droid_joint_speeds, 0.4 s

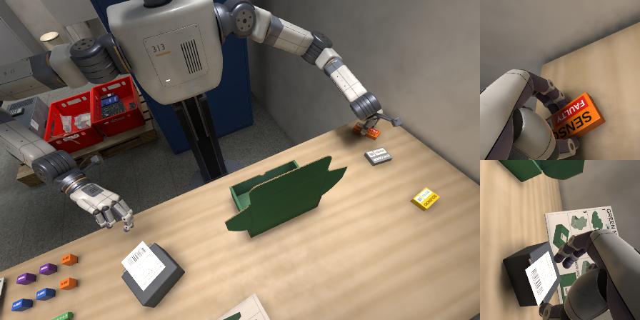R joints 83 99 -112 130 48 -12 -9, 434 -342 153, 52 -11 -85, 54 81 22, 57, tips 15 11 124, 24 82 125, 7 83 125, -10 40 66, -21 39 59. L joints 9 61 -18 88 25 -102 117, 401 611 22, -3 6 -100, 36 -93 -7, 37, tips 15 -18 125, 23 -71 126, 6 -70 126, -10 -41 57, -22 -41 52. Torso joints 751. Base. Camera 812 -65 726, -58 17 -79, 41 91 -11

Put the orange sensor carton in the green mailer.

[0.00, 0.00, 0.00, 0.00, 0.00, 0.00, 0.00, 0.40, 0.000, 0.000, 0.000, 0.000, 0.000, 0.000, 0.000, 0.000, 0.000, 0.000, 0.000, 0.000, 0.000, 0.000, 0.000, -0.04, 0.25, 0.21, 0.40, 0.20, -0.25, -0.14, 0.77, 0.000, 0.000, 0.000, 0.000, 0.000, 0.000, 0.000, 0.000, 0.000, 0.000, 0.000, 0.000, 0.000, 0.000, 0.000, 0.000, 0.000, 0.000, 0.000]
